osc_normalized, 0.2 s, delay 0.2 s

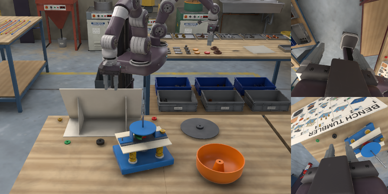R 43 -563 300, 1 0 -100, 98 19 1, 37. L 397 301 333, 0 0 -100, 0 -100 0, 94. Base. Camera 628 -1769 914, -29 85 -45, 94 33 2

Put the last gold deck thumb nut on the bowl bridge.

[0.004, -0.003, -0.002, 0.000, 0.000, 0.000, 0.22, 0.004, -0.003, 0.000, 0.000, 0.000, 0.000, -1.00, -0.007, 0.008, -0.022]
